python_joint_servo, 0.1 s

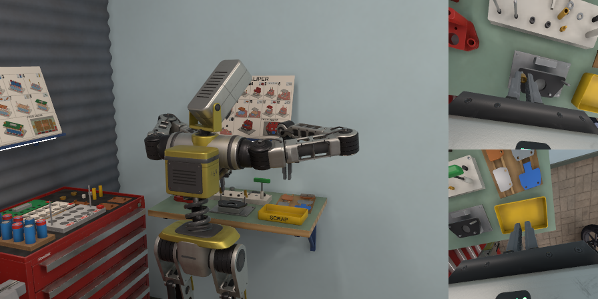R joints 113 70 -100 137 -83 89 -116, 322 -237 181, 14 1 -99, 4 -100 0, 9. L joints 102 27 -108 134 -106 79 -69, 320 71 97, 26 1 -97, 4 -100 0, 12. Torso joints 476. Base. Camera -1371 -723 651, 89 41 -20, 41 -91 -1
right.servo_j([1.969, 1.223, -1.747, 2.395, -1.457, 1.546, -2.021])
right.gripper.move(0.009)
left.servo_j([1.772, 0.479, -1.882, 2.338, -1.847, 1.374, -1.205])
left.gripper.move(0.012)
torso.move(0.476)
base.move(0.000, 0.000, 0.000)

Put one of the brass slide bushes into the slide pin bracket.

left.servo_j([1.764, 0.477, -1.890, 2.337, -1.861, 1.371, -1.200])
left.gripper.move(0.000)
